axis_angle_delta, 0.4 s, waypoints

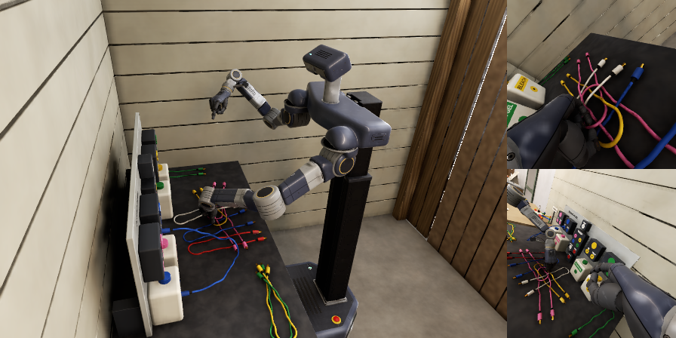R 407 -429 332, 12 32 -94, 76 58 30, 0, tips 33 78 94, 29 110 121, 6 41 64, -10 38 59, -22 37 54. L 511 -34 6, 0 0 -100, 6 100 0, 2, tips 18 -35 106, 18 -60 107, 7 -43 73, -10 -41 64, -22 -40 57. Base. Camera 653 1220 1014, -22 -83 -51, -97 24 2

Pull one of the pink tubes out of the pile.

right position: 0.0 0.0 0.0; thumb: 0.0 0.0 0.1; index: 0.0 0.0 0.0; middle: 0.0 0.0 0.0; ring: 0.0 0.0 0.0; little: 0.0 0.0 0.0
left position: -0.1 -0.1 -0.5; rotation: -0.54 0.02 -0.84 0.7; gripper: 0.3; thumb: 0.0 0.1 0.0; index: 0.0 -0.1 0.0; middle: -0.1 -0.1 0.1; ring: 0.0 0.1 0.2; little: 0.0 0.0 0.1
base: 0.1 0.0 0.0
